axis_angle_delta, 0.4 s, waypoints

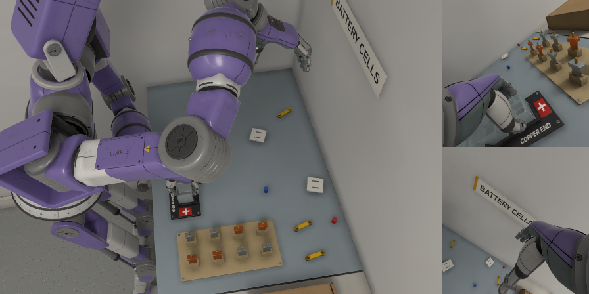R 504 -25 546, 0 0 -100, 100 0 0, 96, tips 15 -12 123, 21 106 124, 4 106 125, -13 107 122. L 245 -30 55, 1 -1 -100, -100 1 -1, 47, tips 15 -15 124, 24 -77 125, 6 -77 125, -10 -43 56. Base. Camera 309 -677 1179, 5 58 -82, 99 -14 -4

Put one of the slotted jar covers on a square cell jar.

right position: 0.0 0.0 0.0
left gripper: 5.5; thumb: 0.0 0.4 0.0; index: 0.0 -0.6 0.0; middle: 0.0 -0.4 0.0; ring: 0.0 0.2 0.6
